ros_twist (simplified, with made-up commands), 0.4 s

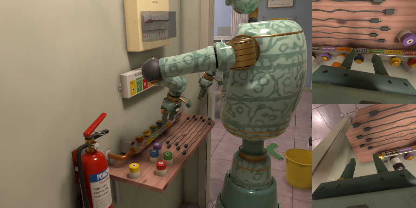R 356 -310 152, 34 0 -94, 1 100 0, 52. L 418 56 120, 31 -8 -95, 22 98 -1, 51. Base. Camera -127 1197 615, 45 -84 -31, -89 -46 -4

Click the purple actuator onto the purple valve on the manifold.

right_twist: {linear: {x: 0.000, y: 0.000, z: 0.000}, angular: {x: 0.00, y: 0.00, z: 0.00}}
right_gripper: {position: 0.052}
left_twist: {linear: {x: -0.025, y: 0.246, z: -0.056}, angular: {x: -0.01, y: 0.01, z: 0.35}}
left_gripper: {position: 0.051}
cmd_vel: {linear: {x: 0.000, y: 0.000}, angular: {z: 0.000}}
